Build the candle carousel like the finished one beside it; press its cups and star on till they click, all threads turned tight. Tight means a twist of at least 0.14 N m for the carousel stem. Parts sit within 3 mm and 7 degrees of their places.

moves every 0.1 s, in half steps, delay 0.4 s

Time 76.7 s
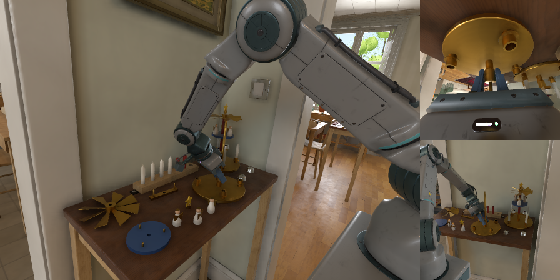C516 R512579419552579533446499584023e519472348

R502502496500550500500
R502502499500540500500
R503502498500528500500
R502502499501516502500
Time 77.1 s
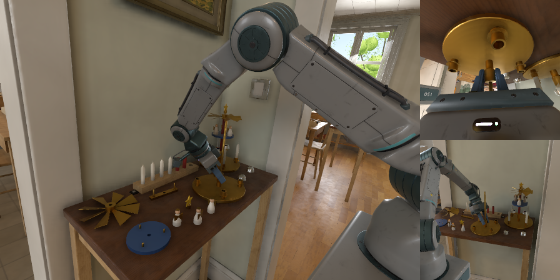C516 R512579419558579519469500595023e517476352

hold
R502502499500506500500
hold
hold
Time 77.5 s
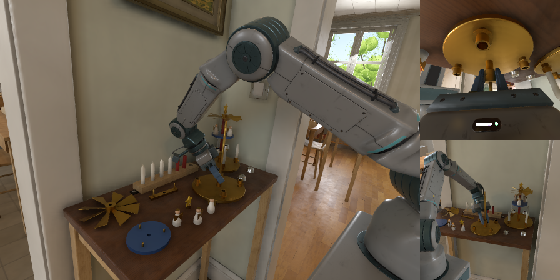C516 R512579418561579505492500600023e516480358

R503502501500502500517
hold
hold
hold
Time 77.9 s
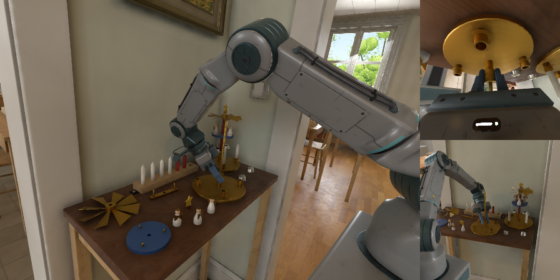C516 R512579418561579504494500600023e516481358

R500500500
hold
hold
R483478500
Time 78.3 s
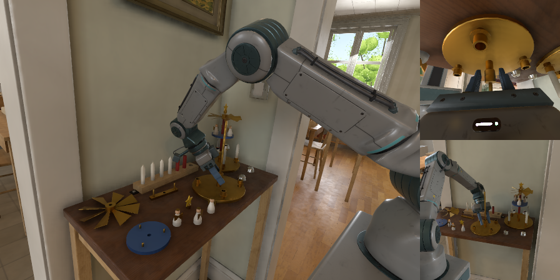C516 R513580418561579503494500600040e516481358

R464452498501498502500
R444420497500488510500
R435406496498474516500
R422418488496464522500
R412450473492458524488
R401494458491456526500
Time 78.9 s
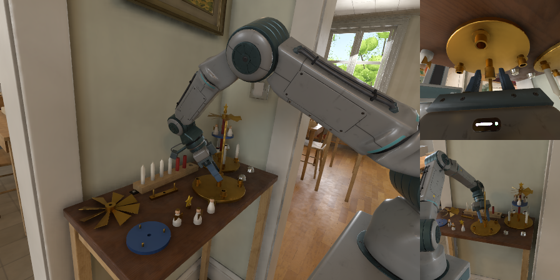C516 R509576418561579504494500600040e517480358

R398530446491456526500e502492484
R399558438490458524500
R401564437489460522500
R407564438486464519500
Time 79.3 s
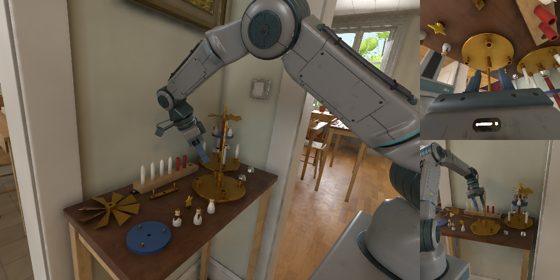C516 R494560416547587514472500596040e522470352

R415558442487468516500
R439544457489476512500
R461526471492482510500
R481512486
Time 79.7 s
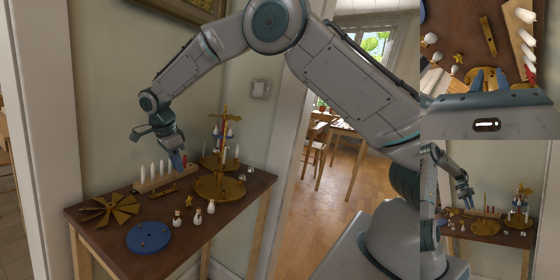C516 R473569404527594518444500583028e520470349

hold
hold
hold
hold
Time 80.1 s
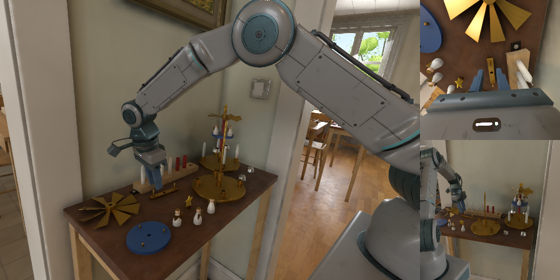C516 R460578394516598515430500571028e517475349

hold
R501520502
R501538502
R501548502
R500540500
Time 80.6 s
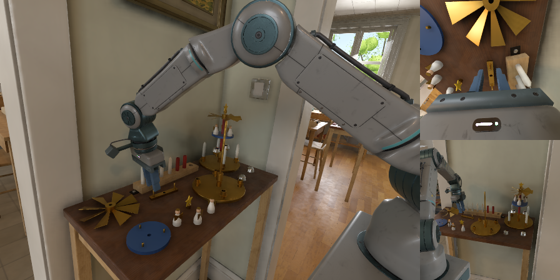C516 R459579394514598515429500571028e517476349

R500524500
hold
hold
R500498500500500500472
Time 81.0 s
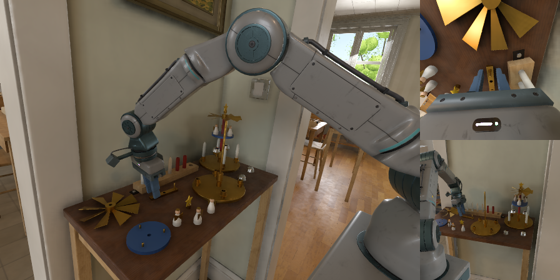C516 R459586394515598515429500571028e515479350

hold
hold
hold
hold
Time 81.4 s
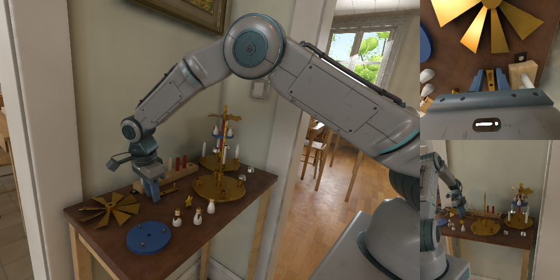C516 R459588394514598515429500571026e514481350

hold
R500468500
R500432500500498500500
R500392500501496502500
R503372501500494500500
R507360503500494500500
R519362506
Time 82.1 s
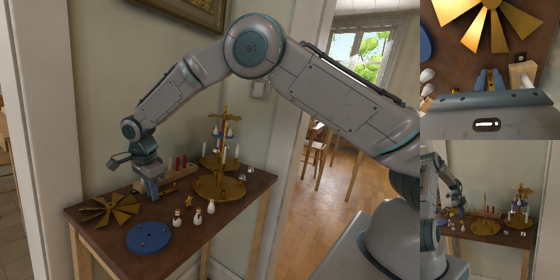C516 R459588394515598514429500571015e514480350

R545372516500496500500
R570386525499494498500
R593404533499494498500
R606418539499494498500
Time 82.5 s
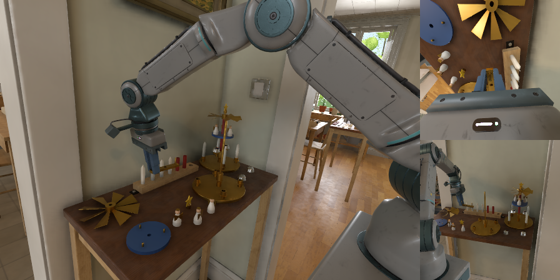C516 R459562394513598515427499568015e522468348

R612424540502494499500
R612426540502496499500
R609434539500496500500
R601450538499494498500
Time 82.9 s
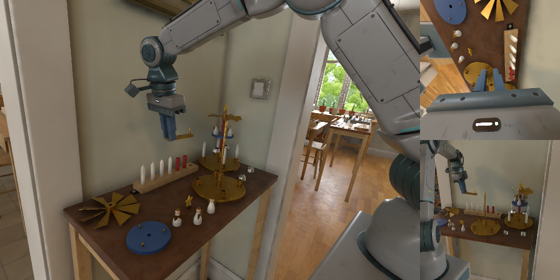C516 R472538399513598515424499565015e536453347

R574484527
R539514515
R513520505502498499500
hold
